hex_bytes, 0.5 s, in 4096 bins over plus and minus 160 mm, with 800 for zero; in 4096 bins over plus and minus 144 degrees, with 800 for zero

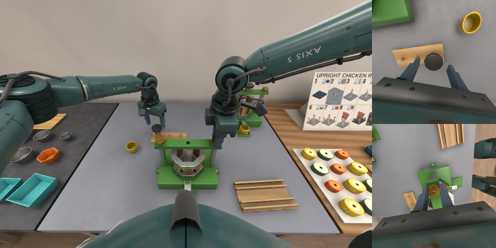R 97 323 274, 0 100 0, 2 0 -100, 27. L -143 428 460, 0 100 0, -93 0 36, 68. Base. Head 0 43. Camera 528, 0 68 73, 100 0 0

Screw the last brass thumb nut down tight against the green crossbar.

800800804800800812A50800800800800800800621800800800800800
